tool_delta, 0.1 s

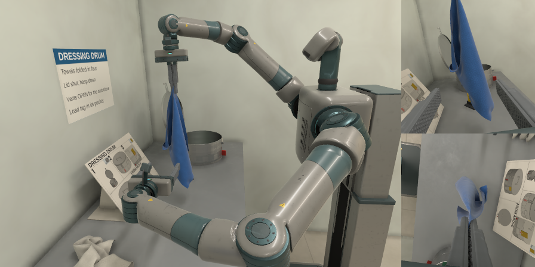R -118 145 1064, 0 100 0, -99 0 14, 2. L -152 386 824, 14 4 99, 99 0 -14, 95. Base. Camera 667, -1 31 95, 100 4 0

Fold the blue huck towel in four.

R500500500500500500498 L520488552504500500470 B500500500
